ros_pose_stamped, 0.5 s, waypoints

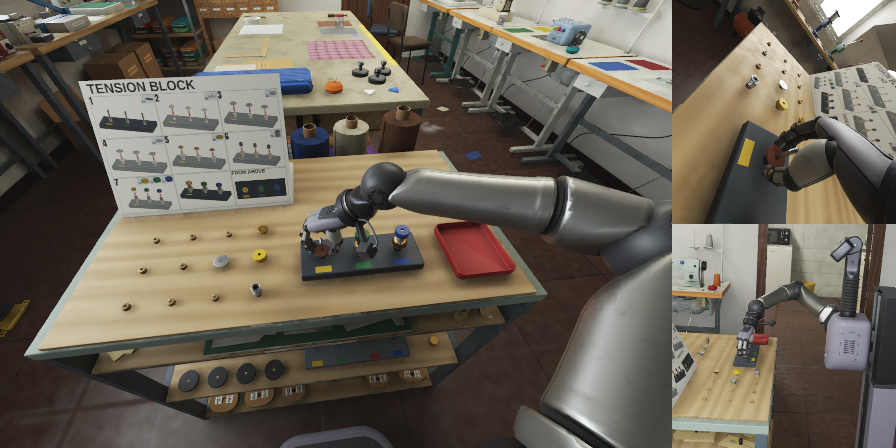R 452 -21 54, 1 1 -100, 41 91 2, 26, tips 13 20 104, 20 58 105, 5 58 105, -8 34 52. Base. Head -7 47. Camera 130 -11 472, 68 -8 -73, -12 -99 0
pose: {position: {x: 0.4524, y: -0.0214, z: 0.0545}, orientation: {x: 0.208, y: 0.978, z: 0.008, w: 0.005}}
gripper: {position: 0.0258}
thumb: {thumb_x: 0.0127, thumb_y: 0.0198, thumb_z: 0.1041}
index: {index_x: 0.0198, index_y: 0.0582, index_z: 0.1054}
middle: {middle_x: 0.0051, middle_y: 0.0581, middle_z: 0.1047}
ring: {ring_x: -0.0081, ring_y: 0.0337, ring_z: 0.0520}
base: {forward: 0.0000, left: 0.0000, turn_left: 0.000}
head: {pan: -0.119, tilt: 0.819}

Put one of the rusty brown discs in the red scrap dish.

pose: {position: {x: 0.4524, y: -0.0214, z: 0.0685}, orientation: {x: 0.206, y: 0.979, z: 0.008, w: 0.004}}
gripper: {position: 0.0110}
thumb: {thumb_x: 0.0136, thumb_y: 0.0305, thumb_z: 0.1021}
index: {index_x: 0.0189, index_y: 0.0500, index_z: 0.1044}
middle: {middle_x: 0.0051, middle_y: 0.0540, middle_z: 0.1033}
ring: {ring_x: -0.0081, ring_y: 0.0337, ring_z: 0.0491}
base: {forward: 0.0001, left: 0.0003, turn_left: 0.000}
